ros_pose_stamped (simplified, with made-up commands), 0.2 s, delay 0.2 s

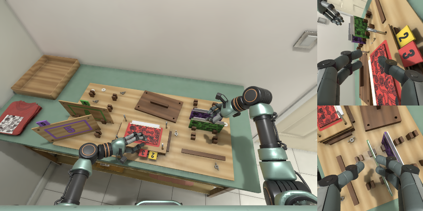R 520 -245 1001, 20 43 -88, 85 -53 -7, 20, tips 0 -19 145, 12 18 147, -12 18 147. L 415 79 942, 38 -85 -36, -35 23 -91, 29, tips 0 23 145, 12 -22 146, -12 -22 146. Base. Head 0 54. Camera 126 3 1641, 58 0 -81, 0 -100 0
right_pose: {position: {x: 0.5199, y: -0.2451, z: 1.0008}, orientation: {x: -0.851, y: -0.463, z: -0.196, w: 0.149}}
right_gripper: {position: 0.0201}
right_thumb: {thumb_x: 0.0000, thumb_y: -0.0194, thumb_z: 0.1451}
right_index: {index_x: 0.0115, index_y: 0.0179, index_z: 0.1468}
right_middle: {middle_x: -0.0115, middle_y: 0.0177, middle_z: 0.1466}
left_pose: {position: {x: 0.4155, y: 0.0792, z: 0.9415}, orientation: {x: -0.264, y: 0.783, z: -0.561, w: 0.053}}
left_gripper: {position: 0.0285}
left_thumb: {thumb_x: 0.0000, thumb_y: 0.0234, thumb_z: 0.1451}
left_index: {index_x: 0.0115, index_y: -0.0222, index_z: 0.1462}
left_middle: {middle_x: -0.0115, middle_y: -0.0223, middle_z: 0.1462}
base: {forward: 0.0000, left: 0.0000, turn_left: 0.000}
head: {pan: 0.000, tilt: 0.949}

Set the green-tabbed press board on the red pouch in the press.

right_pose: {position: {x: 0.5193, y: -0.2481, z: 1.0002}, orientation: {x: -0.851, y: -0.463, z: -0.197, w: 0.149}}
right_gripper: {position: 0.0203}
right_thumb: {thumb_x: 0.0000, thumb_y: -0.0195, thumb_z: 0.1451}
right_index: {index_x: 0.0115, index_y: 0.0175, index_z: 0.1468}
right_middle: {middle_x: -0.0115, middle_y: 0.0178, middle_z: 0.1465}
left_pose: {position: {x: 0.4150, y: 0.0763, z: 0.9420}, orientation: {x: -0.264, y: 0.783, z: -0.561, w: 0.054}}
left_gripper: {position: 0.0288}
left_thumb: {thumb_x: 0.0000, thumb_y: 0.0239, thumb_z: 0.1451}
left_index: {index_x: 0.0115, index_y: -0.0223, index_z: 0.1462}
left_middle: {middle_x: -0.0115, middle_y: -0.0224, middle_z: 0.1461}
base: {forward: -0.0001, left: -0.0003, turn_left: 0.000}
